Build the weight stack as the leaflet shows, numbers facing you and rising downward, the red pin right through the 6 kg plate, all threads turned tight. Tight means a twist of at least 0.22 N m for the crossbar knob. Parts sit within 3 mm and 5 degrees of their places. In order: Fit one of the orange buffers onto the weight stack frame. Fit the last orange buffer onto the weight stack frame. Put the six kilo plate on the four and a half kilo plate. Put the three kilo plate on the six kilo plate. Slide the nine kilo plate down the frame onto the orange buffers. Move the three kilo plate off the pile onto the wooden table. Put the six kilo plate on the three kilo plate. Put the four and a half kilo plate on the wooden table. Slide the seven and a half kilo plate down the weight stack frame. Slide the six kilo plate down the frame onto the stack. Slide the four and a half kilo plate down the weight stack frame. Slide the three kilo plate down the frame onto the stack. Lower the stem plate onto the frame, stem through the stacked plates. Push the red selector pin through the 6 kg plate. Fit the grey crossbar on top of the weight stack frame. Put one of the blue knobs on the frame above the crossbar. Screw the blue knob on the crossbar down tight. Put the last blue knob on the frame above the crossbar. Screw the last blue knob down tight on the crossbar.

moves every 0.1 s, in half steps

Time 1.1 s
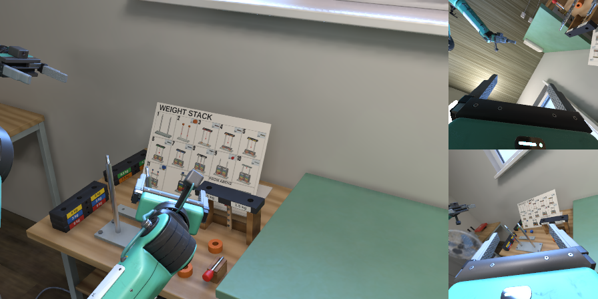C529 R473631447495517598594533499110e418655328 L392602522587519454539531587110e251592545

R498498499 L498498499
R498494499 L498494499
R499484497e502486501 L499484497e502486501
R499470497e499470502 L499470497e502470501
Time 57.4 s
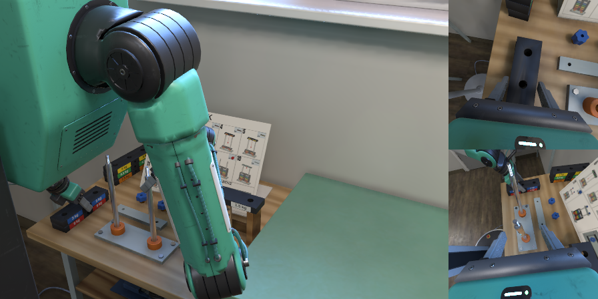C529 R451673516444576532549500587076e494650409 L383723561525587543587500450056e310636478

L501498498500500500460
L502496497500500500490
L502496497500500500490
L502496497500500500490
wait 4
L503486499
L503476502
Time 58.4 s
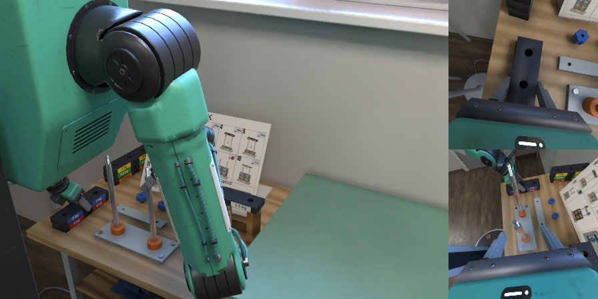C529 R451674517444576532549500587076e494650409 L383723561524587542587500450056e310636478

L510464514503502499500
L514456526503504499500
L517454536
L520460545501502498500
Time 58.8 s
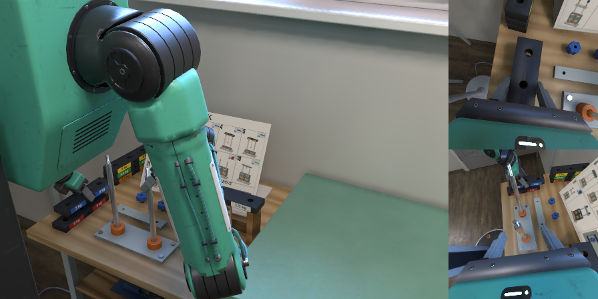C529 R451673516444576532549500587076e494650408 L386716568525587542586500448056e310635483

L524466550
L524472550503502499500
L524472550
L524472550503502499500
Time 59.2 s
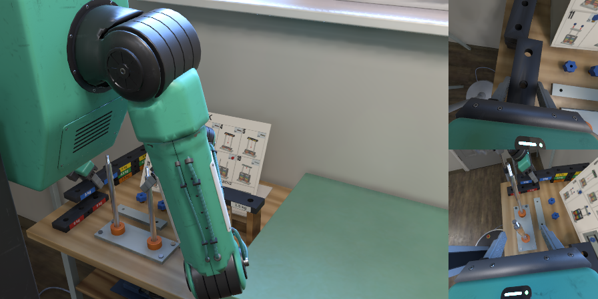C529 R451673517444576532549500587076e494650408 L391713580526587542585500447056e314636492

L524474550
L525474551501502498500
L525474551501504498500
L525476551
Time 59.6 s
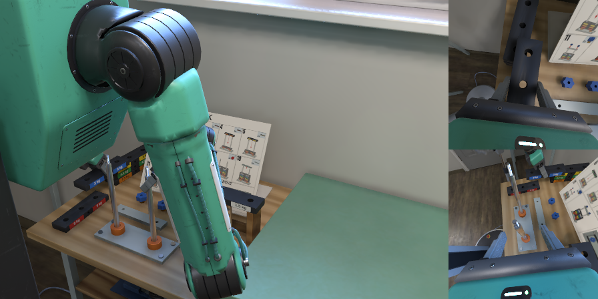C529 R451674517444576532549500587076e494650408 L397710592527587541584500445056e320636502

L525478551503502499500
L528478551503502499500
L525478551503502499500
L524480553501502498500
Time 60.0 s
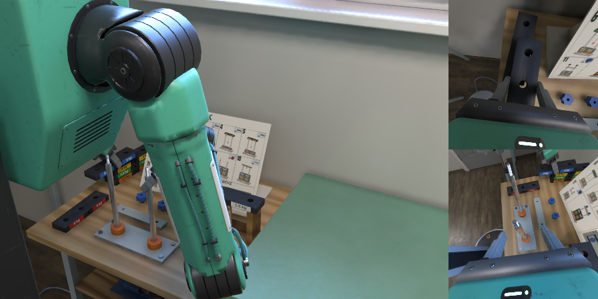C529 R451674517444576532549500587076e494650408 L402708604528587541583500444056e329635511

L521482554501504498500
L521482554
L520482555503502499500
L521484554503502499500
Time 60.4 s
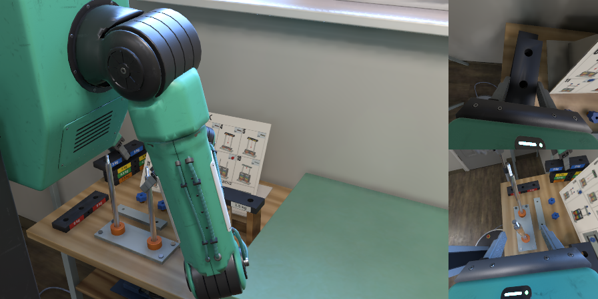C529 R451674517444577532549500587076e494650408 L407708615529587540582500442056e338633521

L520488548
L523496537502502501500
L519506522
L514512507501502498500
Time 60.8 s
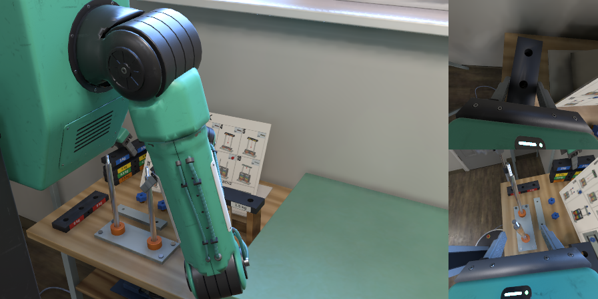C529 R451674517444576532549500587076e494650408 L412710625529587540581500441056e348631528

L505512496
L501506496
L499498494
L499492494
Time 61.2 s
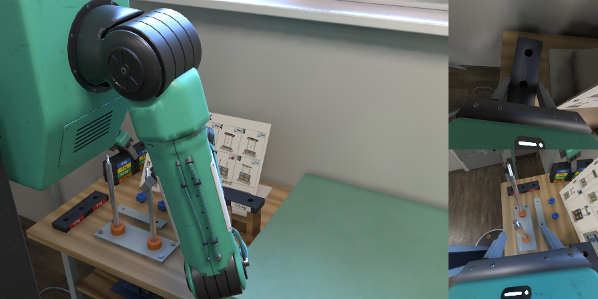C529 R451674516444576532549500587076e494650408 L412713625530587540580500441056e351631528

hold
hold
L501500496502500501518
hold
L499500494500500500500
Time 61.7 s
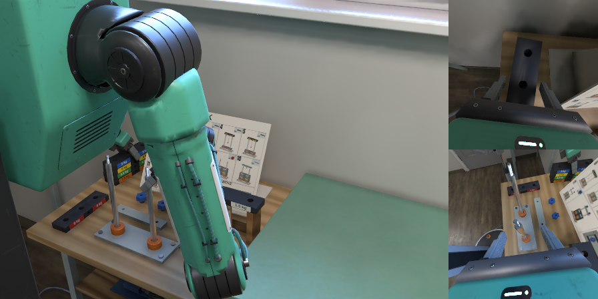C529 R451673516444576532549500587076e494650408 L412713625530587540580500441074e351631528

hold
L499486497
L499460497
L492440483500500500506
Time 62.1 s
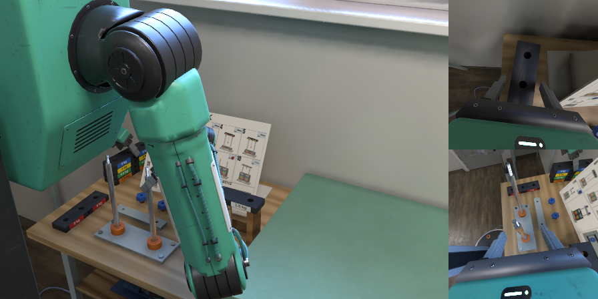C529 R451674517444576532549500587076e494650408 L412708625530587540581500441074e349631528

L482434459500498500500
L471448436500496500500
L463474419500494500500e422508451
L459500408500494500500
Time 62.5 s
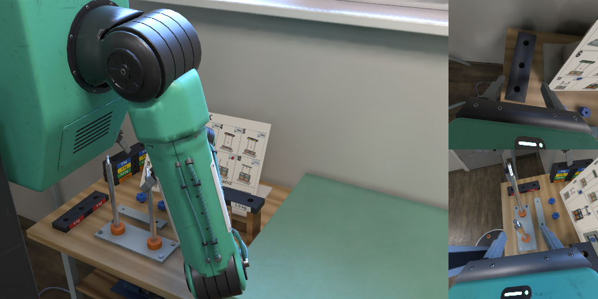C529 R451674516444576532549500587076e494650408 L405699611528587541582500443080e333632520

L460520407500494500500
L463532409500494500500
L462536411500494500500
L463532409500494500500
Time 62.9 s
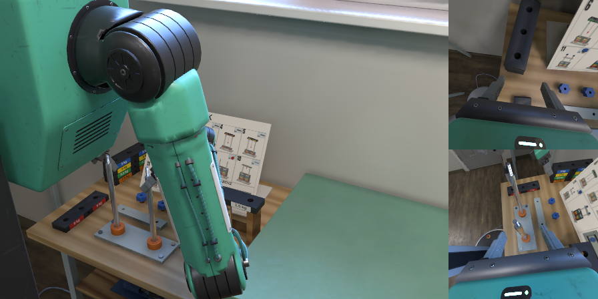C529 R451673516444576532549500587076e494650408 L397706592526587542585500447080e321635505

L461526408500494500500
L460516407500494500500
L458504406500494500500
L461500408
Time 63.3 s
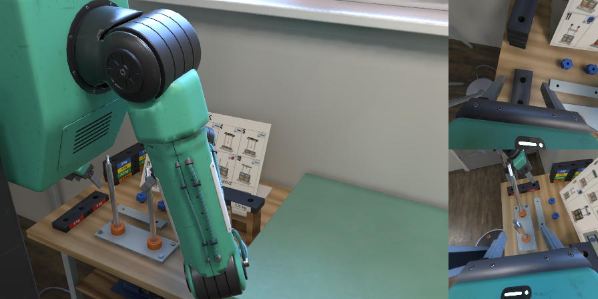C529 R451673516444576532549500587076e494650408 L388709572525587543587500451080e311634489

L464506415500498500500
L474520439500498500500
L489534470
L498530492
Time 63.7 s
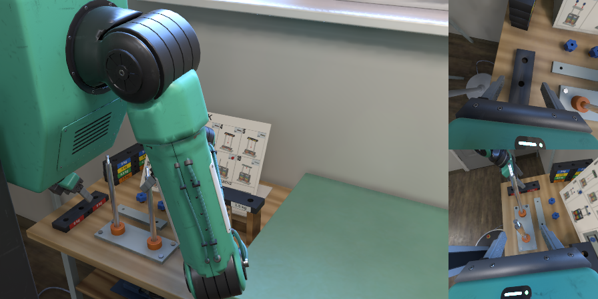C529 R451673516444576532549500587076e494650409 L383715561524587544588500452080e306633479

L501514498
hold
hold
hold
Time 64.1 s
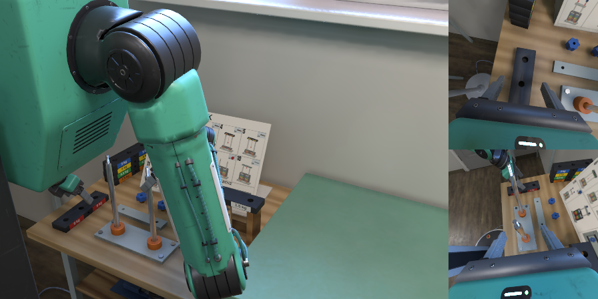C529 R451673516444576532549500587076e494650409 L383716561524587544588500452080e307634478

hold
hold
L503498499
hold
hold
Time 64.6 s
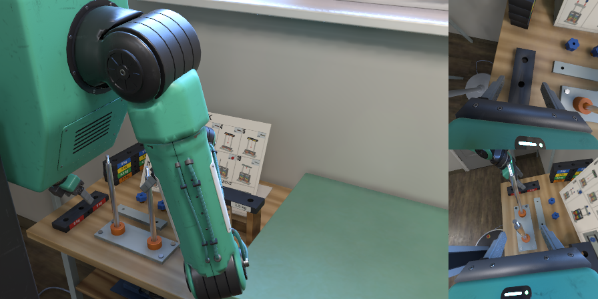C529 R451674516444576532549500587076e494650409 L384716561524587544588500452080e307634479

hold
L501518498502498501496
L501536498
L501540498500498500500
